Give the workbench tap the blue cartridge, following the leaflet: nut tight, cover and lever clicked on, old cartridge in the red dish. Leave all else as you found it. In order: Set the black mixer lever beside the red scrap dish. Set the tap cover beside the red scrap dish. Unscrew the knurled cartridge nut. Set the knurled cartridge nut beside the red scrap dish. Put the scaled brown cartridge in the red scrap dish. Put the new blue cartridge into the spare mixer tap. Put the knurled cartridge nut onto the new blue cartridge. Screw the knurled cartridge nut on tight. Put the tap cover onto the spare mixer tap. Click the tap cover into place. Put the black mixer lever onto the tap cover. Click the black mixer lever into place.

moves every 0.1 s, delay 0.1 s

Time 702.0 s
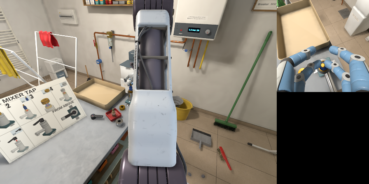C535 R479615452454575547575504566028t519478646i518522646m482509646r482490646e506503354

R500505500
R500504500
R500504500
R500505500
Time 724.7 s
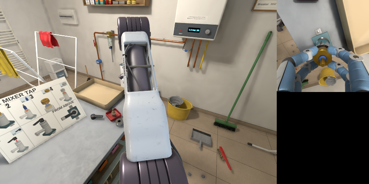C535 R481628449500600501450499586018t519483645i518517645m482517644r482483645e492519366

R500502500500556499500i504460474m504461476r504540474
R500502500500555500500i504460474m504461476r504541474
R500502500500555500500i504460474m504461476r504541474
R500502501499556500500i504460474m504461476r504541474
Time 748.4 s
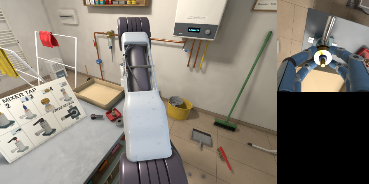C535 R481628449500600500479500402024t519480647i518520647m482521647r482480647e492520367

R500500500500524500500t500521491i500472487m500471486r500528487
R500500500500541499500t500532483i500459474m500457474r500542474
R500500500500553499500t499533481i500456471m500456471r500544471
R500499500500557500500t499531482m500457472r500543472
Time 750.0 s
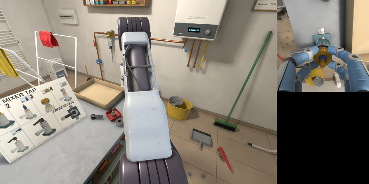C535 R481628449500600501421500561017t520484645i518517646m482517645r482483646e492520367

R500500500500499500500
hold
hold
hold
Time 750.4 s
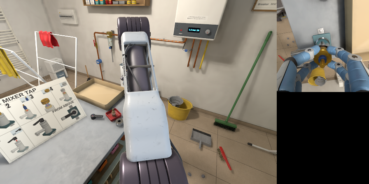C535 R481628449500600501419499559013t521487645i518516646m482517645r482482646e492520366

hold
Rt498527484
R501500500500500500500t498520488i500465479m500465479r500536479
Rt498499498i500491495m500491495r500510495
R501498500499500500500t498477502i500519501m500519501r500482501
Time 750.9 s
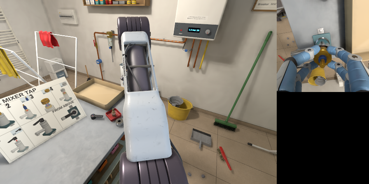C535 R481628449500600501419499558014t522486644i518516646m482517645r482482646e492519366

R501489500499501500500t498470502i500527501m500527501r500475501
R500477499499503501500t499470502i500530501m500530501r500472501
R497467492495504506500t498487500i500517500m500516500r500484500
R495465483490506513500t499498500i500505500m500505500r500495500
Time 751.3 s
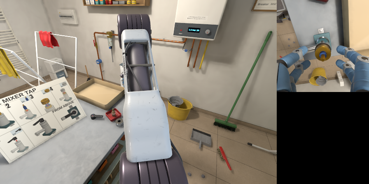C535 R481620447496600498421499561074t520454646i518544647m482545646r482456647e493516364

R493479470484511523500i500499500m500499500r500501500
R491498460479515531500i500498500m500498500
R491508459479520534500
R492510461481524533500
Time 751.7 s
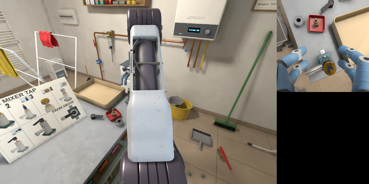C535 R476615431455586478439489579071t519457646i518544647m482544646r482457647e504514363

R493513464484529531500
R493517465486533528500
R492520465489537522500
R491522465491540517500
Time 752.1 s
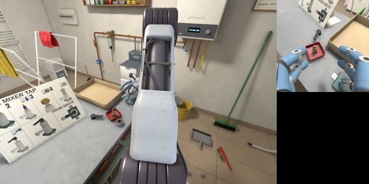C535 R471621417418556495488491599070t519457646i518543647m482543646r482457647e515512361

R491523466492539509500
R492523469493536503500
R490523469494533499500
R490524470494530495500
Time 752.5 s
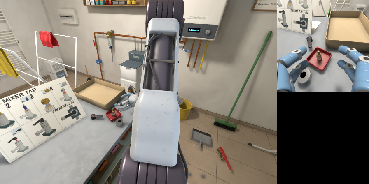C535 R468631404422551536543502590070t519457646i518543647m482543646r482457647e514508358

R489524471494527492500
R491522474495521492500
R494519478497514494500
R496513486498508496500
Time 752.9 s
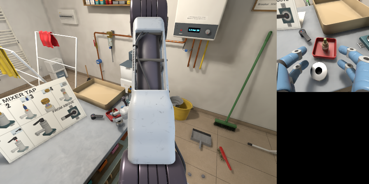C535 R464641393442561554569502572070t519457646i518543647m482543646r482457647e501508359

R497506493499504498500
R499502498
hold
hold
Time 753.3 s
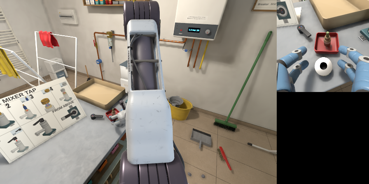C535 R464643391445563555571501570070t519457646i518543647m482543646r482457647e498509360

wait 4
R500501500
hold
hold
R500508499
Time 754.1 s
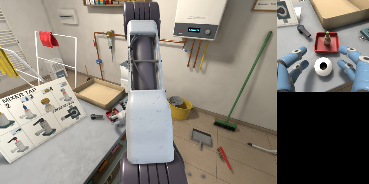C535 R464643391445563555571501570070t519457646i518543647m482543646r482457647e498510360

R501516499
R501518499
R500515499
R500510500
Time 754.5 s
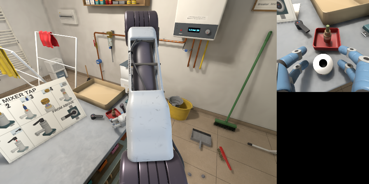C535 R464650390445563555571502570070t519457646i518543647m482543646r482457647e498517365

R500505500
R500502500
hold
hold
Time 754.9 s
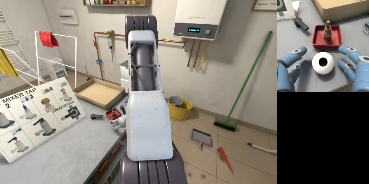C535 R464652391445563555571501570070t519457646i518543647m482543646r482457647e498519366

Rm500491500r500509500
Rm500488501r500513501
Rm500481497r500519497
Rm500481496r500519496
Rm500482495r500518495
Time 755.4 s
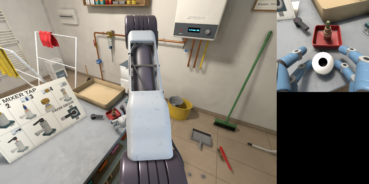C535 R464652391445563555571501570070t519457646i518543647m482531646r482469646e498519366

Rm500482495r500518495
hold
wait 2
R500489501
R501477504
